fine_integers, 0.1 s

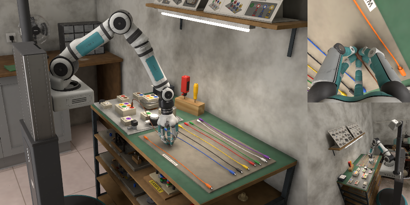R 475 -325 25, 0 -18 -98, -1 98 -18, 20, tips 0 -21 146, 13 -4 147, 10 13 147, -10 13 147, -13 -4 147. Base. Camera -353 -1459 817, 50 78 -38, 85 -53 2
47461,-32478,2497,-169,31260,-2894,1975,0,-2075,14629,1263,-395,14738,969,1312,14737,-972,1339,14704,-1303,-439,14744,0,0,0

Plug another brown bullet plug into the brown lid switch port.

47521,-32613,2768,-165,31262,-2875,1758,0,-1800,14491,469,-147,14344,618,872,14382,-682,947,14351,-708,-239,14346,1,2,0
